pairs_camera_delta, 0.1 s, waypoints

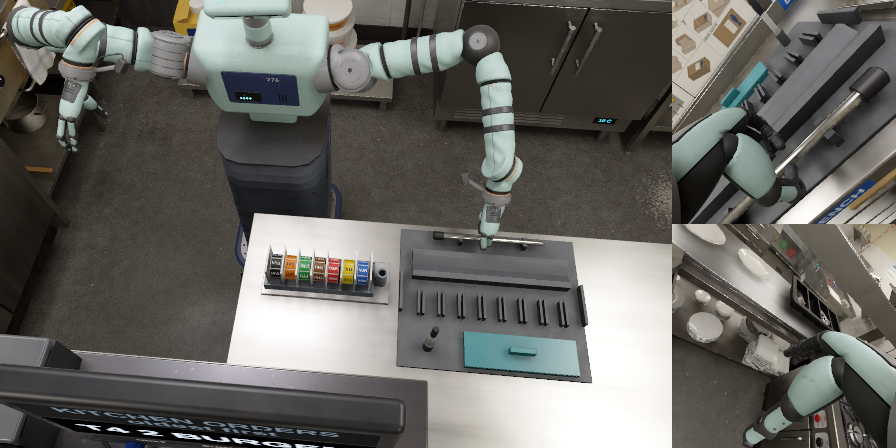R -510 -192 1131, 0 50 87, -45 77 -44, 81, tips 13 -10 103, 18 89 104, 3 90 105. L 365 38 1385, 0 50 87, 9 -86 50, 11, tips 14 -23 90, 14 -56 91, 5 -36 62. Base. Camera 1249, 0 -50 -87

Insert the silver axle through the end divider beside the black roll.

R: position x=-1 y=+0 z=+0 | L: position x=+0 y=+4 z=+6 rotation rx=+0.2 ry=-0.2 rz=+0.0 grip=-2 thumb thumb_x=+0 thumb_y=-1 thumb_z=+0 index index_x=+0 index_y=+1 index_z=+0 middle middle_x=+0 middle_y=+0 middle_z=+0 | base forward=+0 left=-1 turn_left=+0.0
